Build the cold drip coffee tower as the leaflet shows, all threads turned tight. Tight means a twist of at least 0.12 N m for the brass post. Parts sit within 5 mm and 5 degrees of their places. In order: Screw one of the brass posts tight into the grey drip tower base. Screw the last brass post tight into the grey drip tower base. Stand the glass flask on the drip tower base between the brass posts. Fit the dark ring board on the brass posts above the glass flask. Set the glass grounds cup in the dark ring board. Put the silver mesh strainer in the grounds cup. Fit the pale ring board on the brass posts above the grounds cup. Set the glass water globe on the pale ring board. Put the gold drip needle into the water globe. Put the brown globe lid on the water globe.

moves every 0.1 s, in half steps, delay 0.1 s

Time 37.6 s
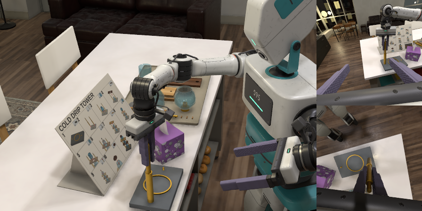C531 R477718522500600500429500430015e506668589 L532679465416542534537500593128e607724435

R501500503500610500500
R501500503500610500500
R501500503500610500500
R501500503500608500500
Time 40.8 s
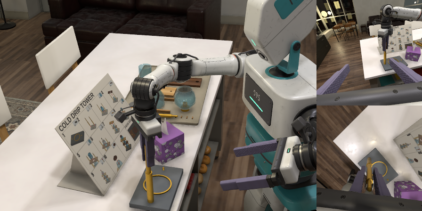C531 R478718522500600500449500586025e506668589 L532679465416542534537500593128e607723435

R500500500500392500500
R500500500500390500500
R500500500500390500500
R500500500500392500500
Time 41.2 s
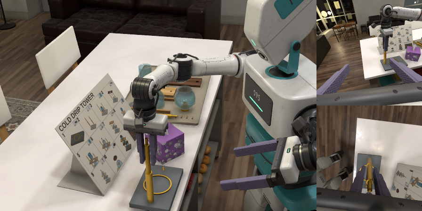C531 R478718522500600500402500520025e506668589 L532679465416542534537500593128e607723435

R500500500500392500500
R500500500500390500500
R500500500501390498500
R500500500501392498500
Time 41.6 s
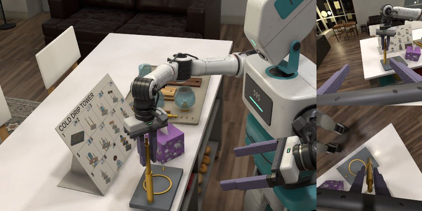C531 R478718522500600500419500441025e506668590 L532679465416542534537500593128e607723435

R500500500500392500500
R500500500500390500500
R500500500500390500500
R500500500500392500500
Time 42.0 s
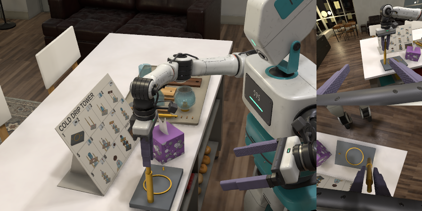C531 R478718522500600500489500401025e506668589 L532679465416542534537500593128e607723435

R500500500500392500500
R500500500500398500500
R500500500500436500500
hold
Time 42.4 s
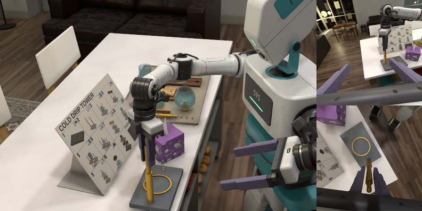C531 R478718522500600500565500424025e506668589 L532679465416542534537500593128e607723435

hold
R500500500500500500500
hold
R500500500500500500474
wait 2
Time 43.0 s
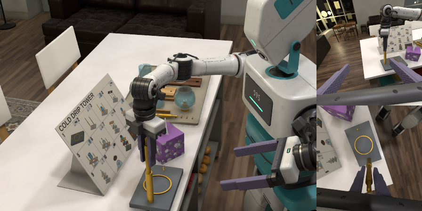C531 R478718522500600500572500430025e506668589 L532679465416542534537500593128e607723435

hold
hold
hold
R500500500500508500500
R500500500500546500500
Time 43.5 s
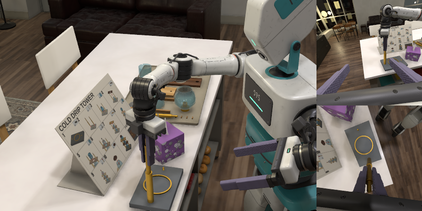C531 R477718522500600500572500430015e506668589 L532679465416542534537500593128e607723435

R500500500500588500500e499508497
R500500500500606500500
R500500500500608500500
R500500500500608500500
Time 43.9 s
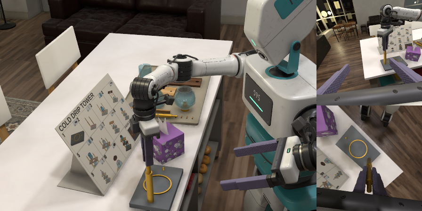C531 R478718522500600500524500403015e506669589 L532679465416542534537500593128e607723435

R500500500500610500500
R500500500500610500500
R499500502500610500500
R501500503500608500500
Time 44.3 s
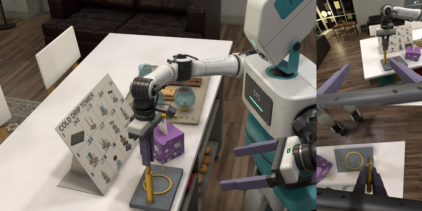C531 R478718522500600500445500417015e506669589 L532679465416542534537500593128e607723435

R501500503500608500500
R501500503500610500500
R501500503500610500500
R501500503500610500500
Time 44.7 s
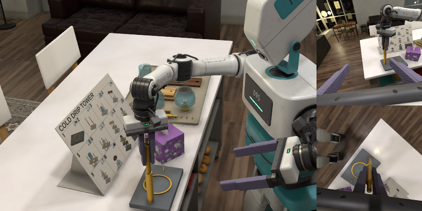C531 R477718522500600500401500485015e506669590 L532679465416542534537500593128e607723435

R501500503500608500500
R502500501500608500500
R502500501500610500500
R502500501500610500500
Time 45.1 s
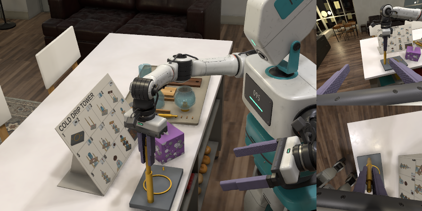C531 R477718522500600500422500563015e506668589 L532679465416542534537500593128e607723435

R504500502500608500500
R504500502500608500500e498508499
R504500502500610500500
R502500501500610500500
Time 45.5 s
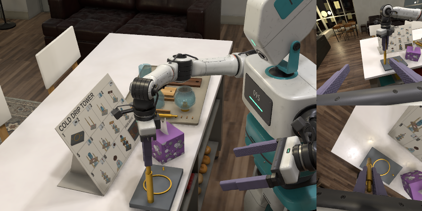C531 R477718522500600500494500600015e506669589 L532679465416542534537500593128e607723435

R502500501500608500500
R502500501500608500500
R502500501500610500500
R503500499500610500500
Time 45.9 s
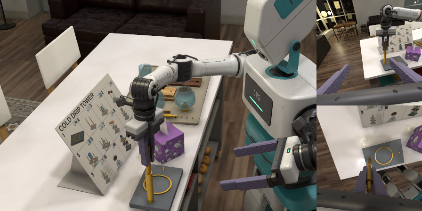C531 R477718522500600500570500572015e506669589 L532679465416542534537500593128e607723435

R503500499500600500510
R503500499500562500500
R502500501500522500500
hold
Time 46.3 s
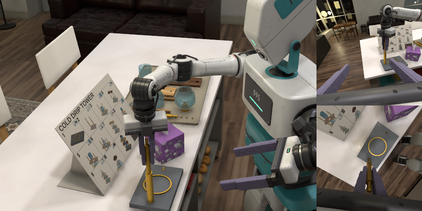C531 R477718522500600500599500511015e506669589 L532679465416542534537500593128e607724435

hold
hold
R498502499500492500500
R498500499500454500500
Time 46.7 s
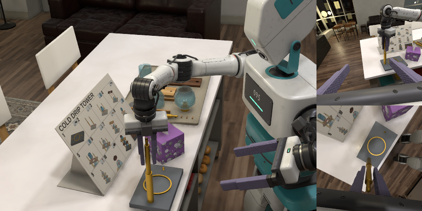C531 R478718522500600500600500510025e506669590 L532679465416542534537500593128e607723435

R500500500500412500500
R500500500500394500500
R500500500500392500500
R500500500500392500500
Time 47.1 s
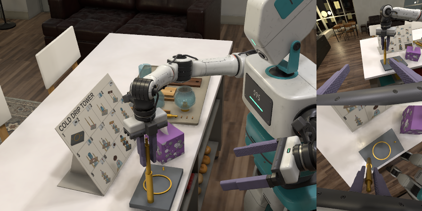C531 R478718522500600500579500561025e506669589 L532679465416542534537500593128e607723435

R500500500500390500500
R500500500500390500500
R500500500500392500500
R500500500500392500500
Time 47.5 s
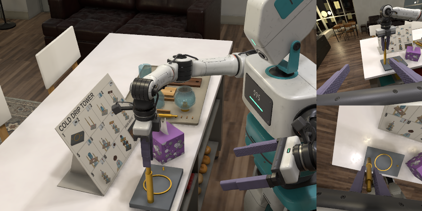C531 R477718522500600500509500600025e506669589 L532679465416542534537500593128e607723435

R500500500500390500500
R500500500500390500500
R500498500498392499500
R500498500498392499500
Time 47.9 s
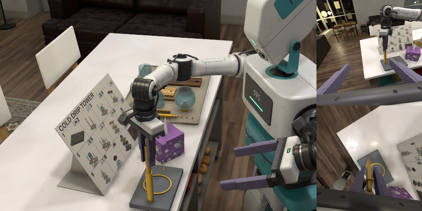C531 R478718522500600500432500573025e506668589 L532679465416542534537500593128e607723435

R500500500500390500500
R501502498500390500500
R501500498500392500500
R500500500500392500500
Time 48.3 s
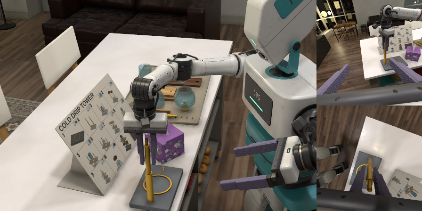C531 R478718522500600500400500510025e506668590 L532679465416542534537500593128e607723435

R500500500500390500500
R500500500500390500500
R500500500500392500500
R500500500500392500500
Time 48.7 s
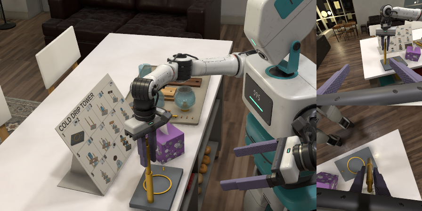C531 R478718522500600500433500426025e506668590 L532679465416542534537500593128e607723435

R499500502500390500500
R500500500500390500500
R500500500500392500500
R500500500500392500500
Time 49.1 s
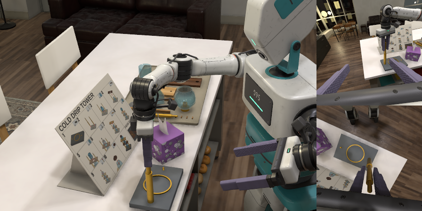C531 R478718522500600500510500401025e506668590 L532679465416542534537500593128e607723435

R500500500500398500500
R500500500500436500500
hold
hold
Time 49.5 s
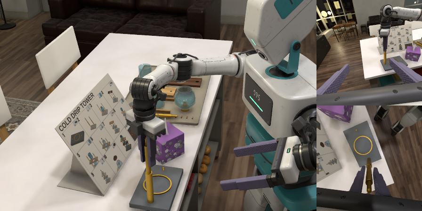C531 R478718522500600500571500429025e506668590 L532679465416542534537500593128e607723435

hold
R500500500500500500475
hold
hold
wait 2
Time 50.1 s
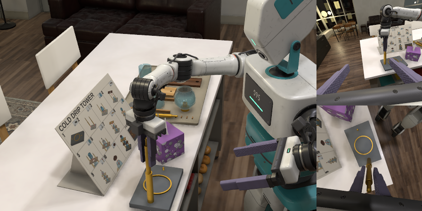C531 R478718522500600500572500430020e506668590 L532679465416542534537500593128e607723435

hold
R500500500500524500500
R500500500500568500500
R500500500500600500500e499508497
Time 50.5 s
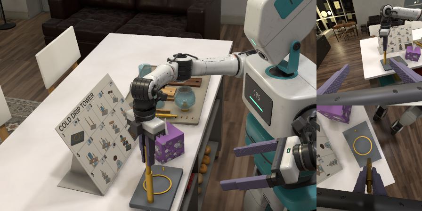C531 R478718522500600500566500425015e506668590 L532679465416542534537500593128e607723435

R500500500500608500500
R500500500500610500500
R500500500500610500500
R500500500500608500500
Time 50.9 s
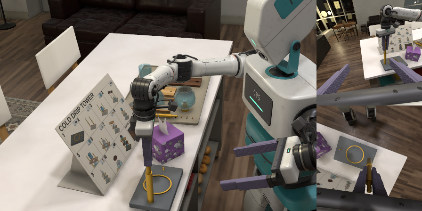C531 R478718522500600500483500401015e506669589 L532679465416542534537500593128e607723435

R499500502500608500500
R499500502500610500500
R499500502500610500500
R501500503500610500500
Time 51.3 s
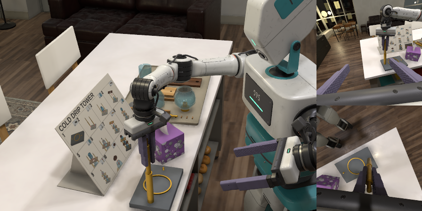C531 R478718522500600500422500438015e506669589 L532679465416542534537500593128e607723435

R501500503500610500500
R501500503500608500500
R501500503500608500500
R501500503500610500500
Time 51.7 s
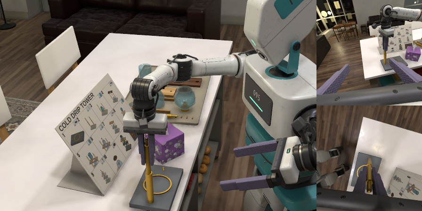C531 R477718522500600500403500526015e506669590 L532679465416542534537500593128e607723435

R503500503500610500500
R503500503500608500500
R504500502500608500500
R504500502500610500500
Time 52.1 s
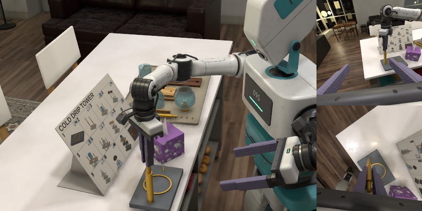C531 R477718522500600500454500589015e506668590 L532679465416542534537500593128e607723435

R504500502500610500500e499508497
R504500502500608500500
R504500502500608500500
R504500500500608500500
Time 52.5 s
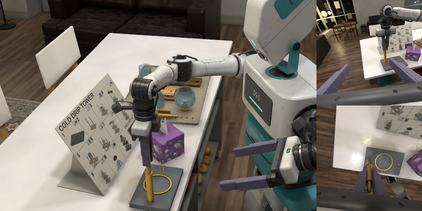C531 R477718522500600500535500594015e506669589 L532679465416542534537500593128e607723435

R504500500500608500500
R503500499500610500500
R503500499500610500500
R503500499500584500510
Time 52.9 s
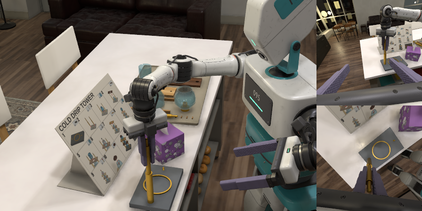C531 R477718522500600500593500537015e506669589 L532679465416542534537500593128e607723435

R503500499500540500500
hold
hold
hold
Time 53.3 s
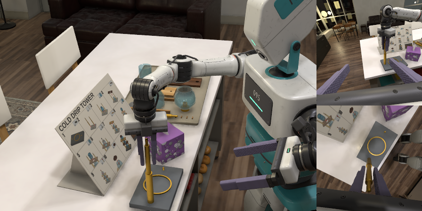C531 R478718522500600500600500510025e506669589 L532679465416542534537500593128e607723435

hold
R497500501500476500500
R500500500500434500500
R500500500500404500500
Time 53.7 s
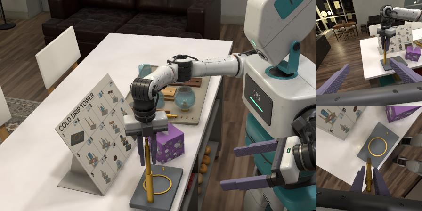C531 R478718522500600500597500524025e506669589 L532679465416542534537500593128e607723435

R500500500500396500500
R500500500500396500500
R500500500500396500500
R500500500500394500500
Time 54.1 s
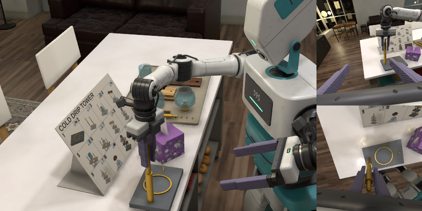C531 R478718522500600500552500586025e506669589 L532679465416542534537500593128e607723435

R500500500500394500500
R500500500500396500500
R500500500500396500500
R500500500500396500500
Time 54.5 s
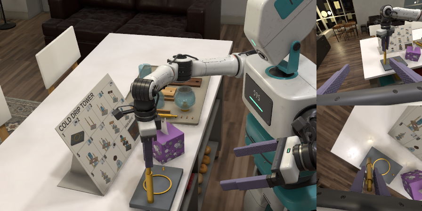C531 R478718522500600500475500597025e506669589 L532679465416542534537500593128e607723435

R500500500500394500500
R500500500500394500500
R500500500500396500500
R500500500500396500500
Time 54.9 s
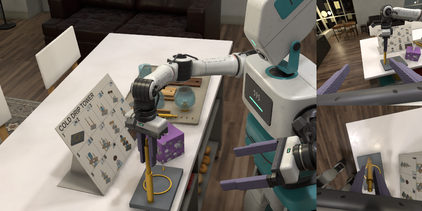C531 R478718522500600500413500549025e506669590 L532679465416542534537500593128e607723435

R498500499500396500500
R498500499501396498500
R500500500501394498500
R502500501500394500500
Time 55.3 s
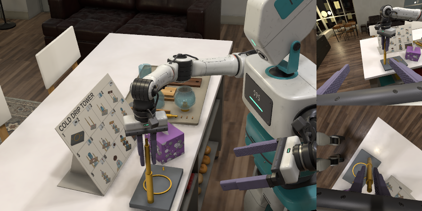C531 R477718522500600500404500472025e506669589 L532679465416542534537500593128e607723435

R500500500500396500500
R500500500500396500500
R500500500500394500500
R500500500500394500500
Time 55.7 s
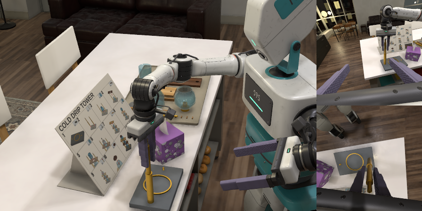C531 R478718522500600500454500411025e506668590 L532679465416542534537500593128e607723435

R500500500500396500500
R500500500500420500500
R500500500500462500500
hold
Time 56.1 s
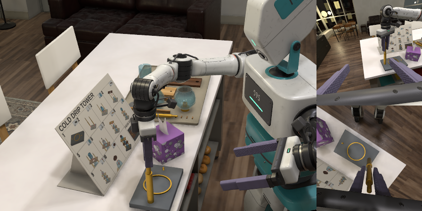C531 R478718522500600500518500402025e506668590 L532679465416542534537500593128e607723435

hold
R500500500500500500475
hold
hold
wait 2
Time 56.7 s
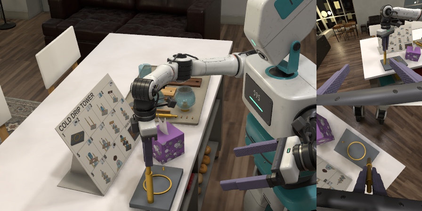C531 R478718522500600500519500402015e506668590 L532679465416542534537500593128e607723435

hold
R500500500500508500500
R500500500500542500500
R500500500500580500500
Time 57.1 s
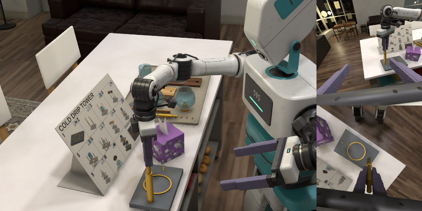C531 R478718522500600500512500401015e506668590 L532679465416542534537500593128e607723435

R499500502500596500500e498506495
R499500502500598500500
R499500502500598500500
R499500502500600500500
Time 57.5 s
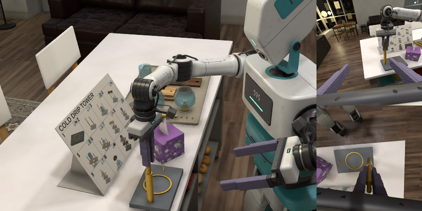C531 R478718522500600500444500417015e506669590 L532679465416542534537500593128e607723435

R499500502500600500500
R499500502500600500500
R501500503500600500500
R501500503500598500500
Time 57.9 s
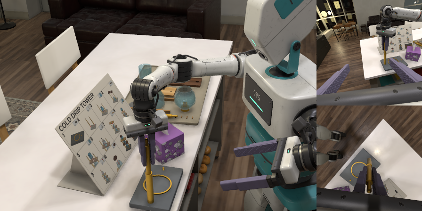C531 R477718522500600500402500479015e506669589 L532679465416542534537500593128e607724435

R501500503500598500500
R501500503500600500500
R503500503500600500500
R503500503500598500500
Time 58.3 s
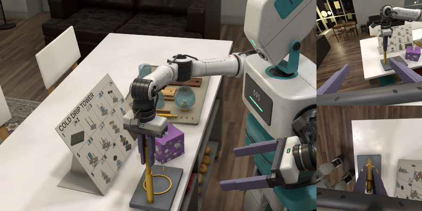C531 R477718522500600500414500551015e506669589 L532679465416542534537500593128e607724435

R503500503500598500500
R504500502500600500500
R502500501500602500500
R500500500500594500500
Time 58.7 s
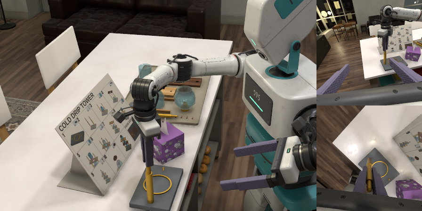C531 R478718522500600500472500596016e506669590 L532679465416542534537500593128e607724435

R500500500500560500500
hold
hold
R497500501500502500500
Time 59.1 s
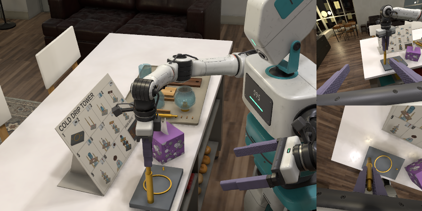C531 R478718522500600500507500600015e506669590 L532679465416542534537500593128e607723435

R497500501500502500524
hold
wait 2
R500500500
hold
